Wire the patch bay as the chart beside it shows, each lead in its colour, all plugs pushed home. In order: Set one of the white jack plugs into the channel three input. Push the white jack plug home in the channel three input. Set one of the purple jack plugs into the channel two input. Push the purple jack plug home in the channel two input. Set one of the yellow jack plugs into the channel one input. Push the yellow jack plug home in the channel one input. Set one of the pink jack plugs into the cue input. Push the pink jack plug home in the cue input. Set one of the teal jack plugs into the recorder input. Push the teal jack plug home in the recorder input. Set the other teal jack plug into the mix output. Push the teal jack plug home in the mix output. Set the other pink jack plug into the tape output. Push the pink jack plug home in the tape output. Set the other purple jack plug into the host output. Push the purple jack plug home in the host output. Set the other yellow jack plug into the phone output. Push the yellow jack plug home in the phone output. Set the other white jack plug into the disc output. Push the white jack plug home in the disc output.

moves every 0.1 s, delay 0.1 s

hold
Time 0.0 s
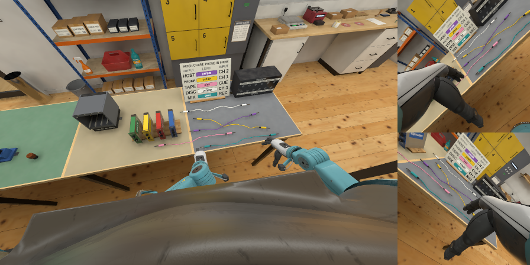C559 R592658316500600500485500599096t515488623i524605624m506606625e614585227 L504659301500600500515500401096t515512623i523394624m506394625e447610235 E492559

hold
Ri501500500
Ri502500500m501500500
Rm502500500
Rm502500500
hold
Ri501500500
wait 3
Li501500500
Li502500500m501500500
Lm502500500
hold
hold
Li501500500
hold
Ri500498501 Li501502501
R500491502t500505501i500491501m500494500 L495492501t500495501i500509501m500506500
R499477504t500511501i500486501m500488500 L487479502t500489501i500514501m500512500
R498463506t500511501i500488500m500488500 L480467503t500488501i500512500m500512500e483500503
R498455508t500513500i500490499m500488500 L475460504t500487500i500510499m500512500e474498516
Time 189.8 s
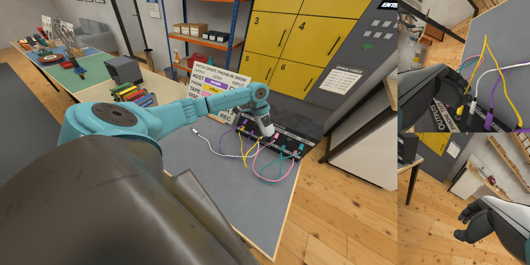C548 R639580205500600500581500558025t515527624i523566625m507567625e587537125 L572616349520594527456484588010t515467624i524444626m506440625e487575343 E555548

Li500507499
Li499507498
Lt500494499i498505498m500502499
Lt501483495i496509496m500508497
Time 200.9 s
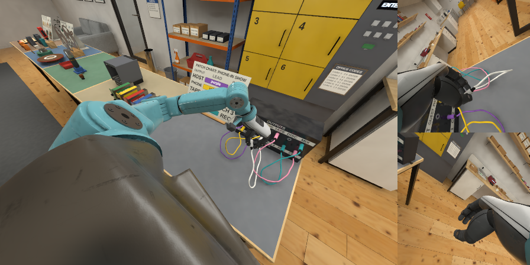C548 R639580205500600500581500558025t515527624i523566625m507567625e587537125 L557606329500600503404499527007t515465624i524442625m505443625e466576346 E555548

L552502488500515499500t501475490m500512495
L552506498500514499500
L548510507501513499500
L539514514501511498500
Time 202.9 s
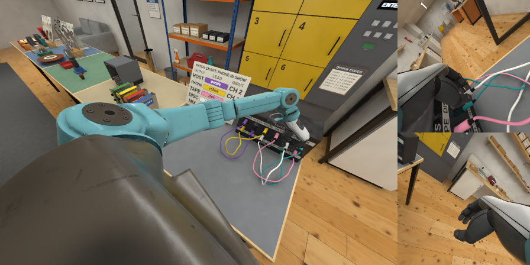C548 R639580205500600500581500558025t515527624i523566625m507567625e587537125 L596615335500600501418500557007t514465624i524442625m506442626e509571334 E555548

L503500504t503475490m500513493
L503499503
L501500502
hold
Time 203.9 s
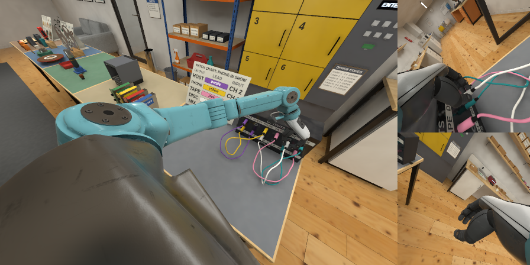C548 R639580205500600500581500558025t515527624i523566625m507567625e587537125 L597615337500600501418499557007t515465624i524443625m508442625e511569333 E555548

L505500505
L505500507
L505499507
hold
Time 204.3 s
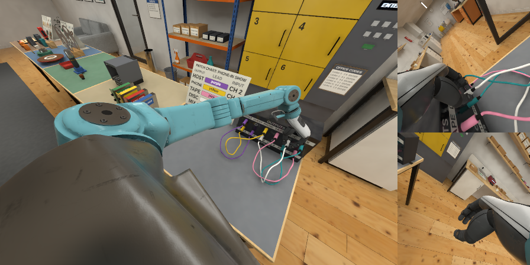C548 R639580205500600500581500558025t515527624i523566625m507567625e587537125 L599615339500600501418499557007t515465624i524443625m508442625e514567332 E555548

L501500503
L501500503
hold
Lt502479492i498510496m498511495
L500500501t501492498i499504499m499504499
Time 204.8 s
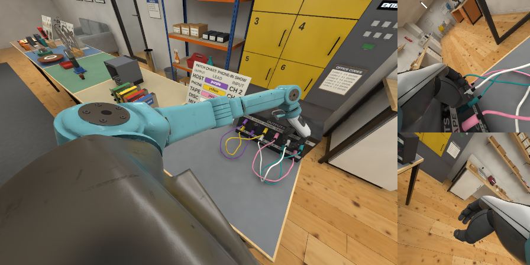C548 R639580205500600500581500558025t515527624i523566625m507567625e587537125 L599615339500600501418499557007t516465624i524443625m508442625e515567332 E555548

L499500500t500501500i500499500m500499500
Lt500501500i500499500
Lt500502500i500498500m501498500
Lt500502500i500498500
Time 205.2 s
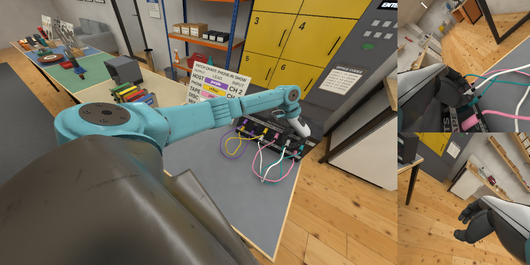C548 R639580205500600500581500558025t515527624i523566625m507567625e587537125 L599615339500600501418499557012t515467625i524441626m508440626e514567332 E555548

Lt500505500i500495500m500495500
Lt500504500m499496499
Lt500502500
hold
Lm499500500
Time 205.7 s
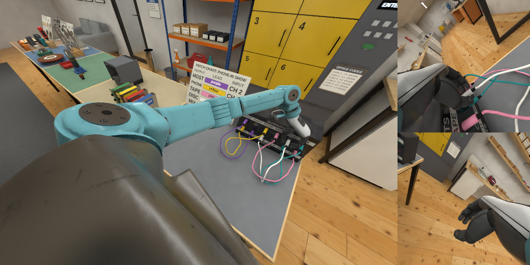C548 R639580205500600500581500558025t515527624i523566625m507567625e587537125 L599615339500600501418500557020t515471625i524436626m507435625e514567332 E555548

hold
L500500499500501500500
L498501497503505499500
L495501495506510497500
L493502495508513497500
L494502495509514497500
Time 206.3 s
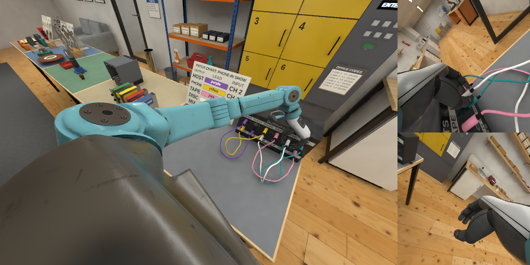C548 R639580205500600500581500558025t515527624i523566625m507567625e587537125 L598615338501600504421499561020t515471625i524436626m506436625e512568332 E555548

L494503494509514497500
L493503494508514496500
L493502494508514496500
L494502495508514497500t500497500i500503500m500502500
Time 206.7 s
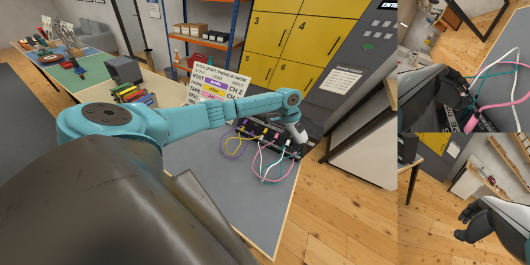C548 R639581205500600500581500558025t515527624i523566625m507567625e587537125 L596616336510598517437493577020t515471625i524436626m506436625e509571334 E555548

L494503495508514497500t500496499i499502499
L494503495508513497500t501489497i499505498m500504498
L496502497505508498500t500498500i500501500m500501500
Lt500494499i500503500m500503499
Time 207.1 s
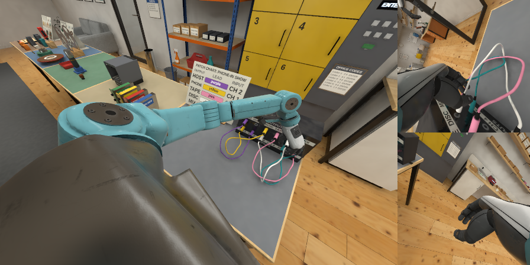C548 R639580205500600500581500558025t515527624i523566625m507567625e587537125 L593617334519595526453485587013t515467624i523439625m506438625e506572335 E555548

L500500499t501491497i499505499m500505499
Lt499502501i500500501m500500501
Lt499501501i500503500m500503501
Lt499502502i501502501m500503501
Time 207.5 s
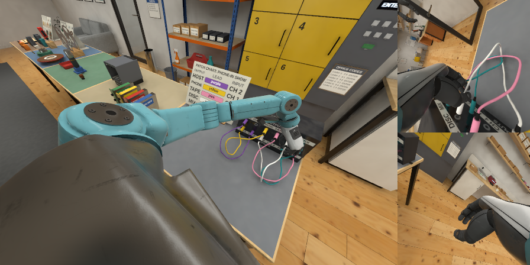C548 R639580205500600500581500558025t515527624i523566625m507567625e587537125 L593617334520594527455484588006t516462623i523441625m506441625e506573335 E555548

Lt500498501i500505500m500505500
Lt500496500i500505500m500505500
Lt500495500i500506500m500500499
Lt500495500i500507500m500499500
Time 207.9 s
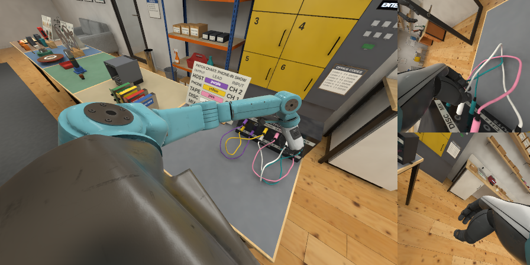C548 R639580205500600500581500558025t515527624i523566625m507567625e587537125 L593617333520594527455485588002t515461625i524444626m507444626e506573335 E555548

L501500503t500494500i499508499
L503500505t500493500i499506499
L504500506t501494499i498507498m500503499
L505500508t502484493i496512495m499509496
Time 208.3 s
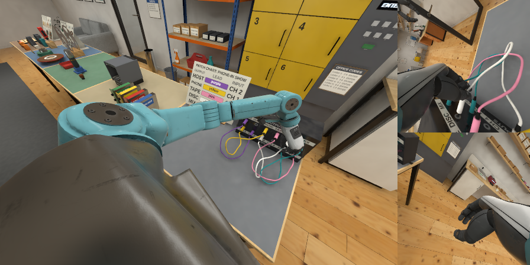C548 R639580205500600500581500558025t515527624i523566625m507567625e587537125 L593617334520594527455485588000t515459626i525446627m507442626e506572335 E555548

L506501509t503472488i494518493m499516493
L507500510t503469485i493520491m498518491
L507499510m498518492
L508500511
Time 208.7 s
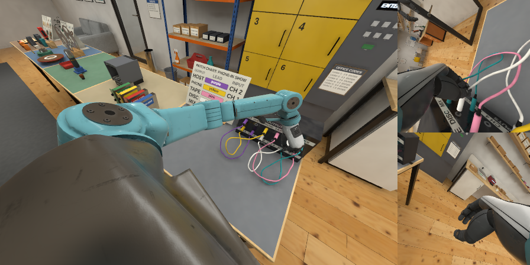C548 R639580205500600500581500558025t515527624i523566625m507567625e587537126 L595617336520594526456485588000t517453624i525448626m504443626e509571335 E555548

L507500511t501473487i493518492
L506499510
L506499509
L506499510
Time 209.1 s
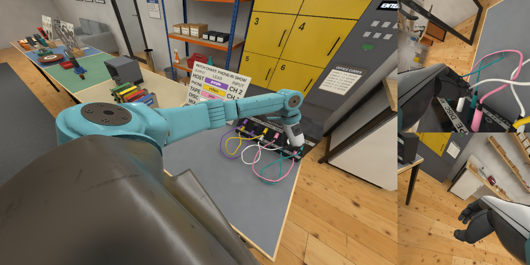C548 R639580205500600500581500558025t515527624i523566625m507567625e587537126 L596617338520595526456485589000t518453624i526448626m504444626e511570334 E555548

L506499510
L506499510
hold
hold
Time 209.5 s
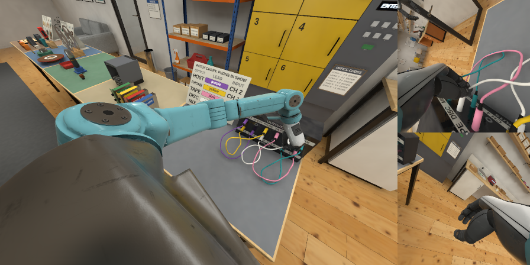C548 R639580205500600501581500558025t515527624i523566625m507567625e587537126 L597617338520595526456485589000t518453624i526448626m504444626e512569334 E555548

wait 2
L502499505
L499499501t500474487
L499499500t499484492i495511495m501510493
L499499501t498504498i498498498m502498497
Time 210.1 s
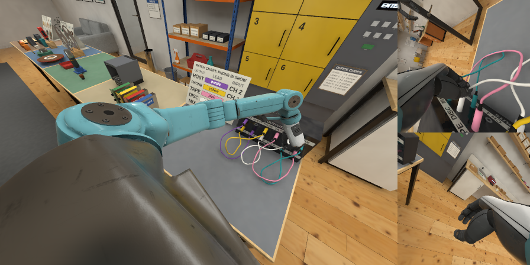C548 R639580205500600500581500558025t515527624i523566625m507567625e587537125 L596617337520594527456485588000t518453624i526448626m504444626e510570334 E555548

Lt498515500i499488500m501490499
Lt498521501i499484500m501489500
Lt499519501i499485499m501490500
Lt499509500i499493499m501496500
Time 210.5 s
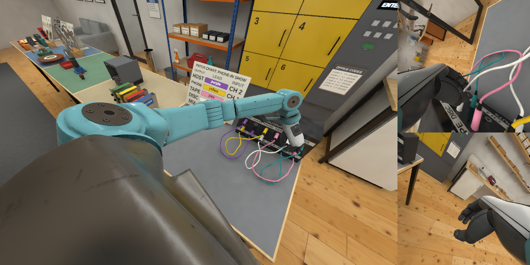C548 R639580205500600500581500558025t515527624i523566625m507567625e587537125 L596617337520594527455485588011t516464624i525439626m506437625e509571334 E555548

Lt500502500i499499500m501500500
hold
Lm500501500
Li500501500
L499496498
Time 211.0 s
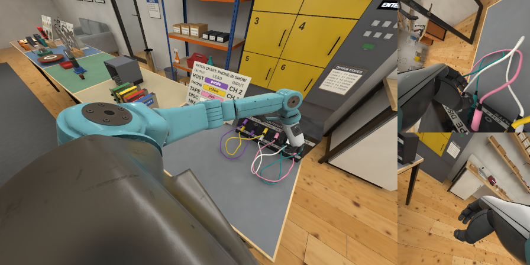C548 R639580205500600500581500558025t515527624i523566625m507567625e587537125 L596617337520594527455485588025t515473624i523433625m507433625e509571334 E555548

L497491495
L493485492
L490481488t500503500i500497500m500497500e489497509
L485474485t500508500i500492500m500492500
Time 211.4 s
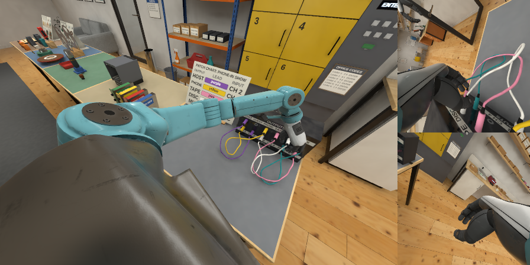C548 R639580205500600500581500558025t515527624i523566625m507567625e587537125 L593612335520594527455484588025t515473624i523433625m507433625e507571335 E555548

L479470484
L468471491
L458474500
L451481509
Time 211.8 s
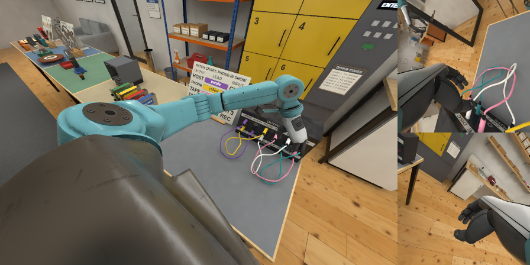C548 R639581205500600500581500558025t515527624i523566625m507567625e587537125 L582600330521594528455484588040t515480624i523426625m507426625e499569341 E555548

L449487515
L449490518
L449491519
L449492519
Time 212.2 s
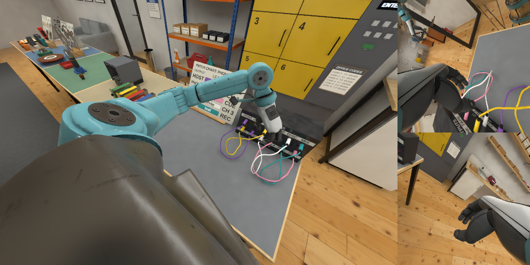C548 R639581205500600500581500558025t515527624i523566625m507567625e587537125 L561594336521594527455484588040t515481624i523425625m507425625e479568348 E555548

L448491520
L448491520
L449491519
L450491519
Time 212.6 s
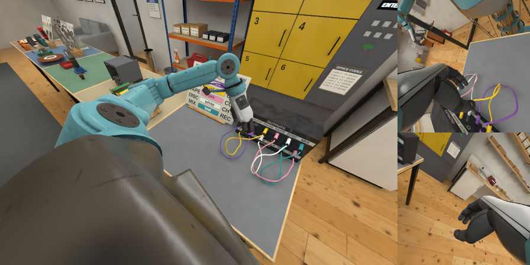C548 R639581205500600500581500558025t515527624i523566625m507567625e587537125 L539590344521594527455484588040t515481624i523425625m507425625e457562351 E555548

L451492519
L455493517
L462493514
L470494512
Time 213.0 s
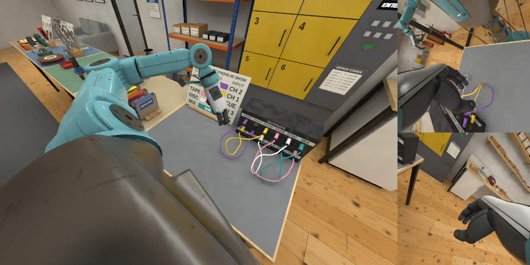C548 R639581205500600500581500558025t515527624i523566625m507567625e587537125 L519587351521594527455484588040t515481624i523425625m507425625e434546348 E555548

L477496509
L487498505
L496499502
hold
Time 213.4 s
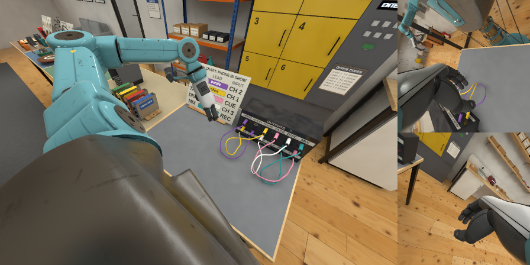C548 R639581205500600500581500558025t515527624i523566625m507567625e587537125 L510585354520594527455485588040t515481624i523425625m507425625e426530343 E555548

hold
hold
hold
hold
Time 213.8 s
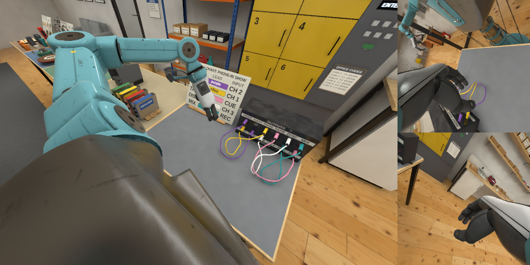C548 R639581205500600500581500558025t515527624i523566625m507567625e587537125 L511585354520594527455484588040t515481624i523425625m507425625e426530343 E555548

hold
hold
hold
hold
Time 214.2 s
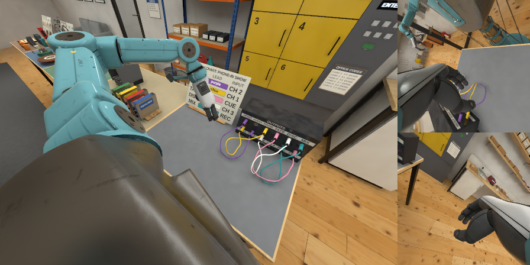C548 R639581205500600500581500558025t515527624i523566625m507567625e587537125 L511585354520594527455484588040t515481624i523425625m507425625e426530343 E555548

done
